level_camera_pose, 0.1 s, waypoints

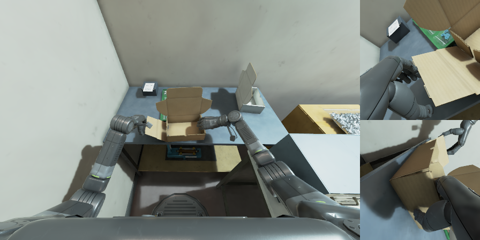R 148 637 471, -26 84 48, -96 -17 -22, 4, tips 15 42 121, 22 60 124, 4 60 124, -13 60 122, -28 62 110. L -216 578 421, 0 100 7, -4 7 -100, 60, tips 15 -9 124, 19 -84 126, 4 -85 125, -12 -85 122, -27 -87 109. Base. Head 0 50. Camera 664, 0 77 64, 100 0 0
R537659368474584548404483478004t500500500i500500500m500500500r500500500l500500500 L446645355500600507496507400060t500500500i500500500m500500500r500500500l500500500 B500500500 E500500

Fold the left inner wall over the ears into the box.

R537660367474584547404482478000t502520491i499486494m500496499r500495498l500498500 L455640356500600500476500403060i502500500l500501500 B501500500 E498500
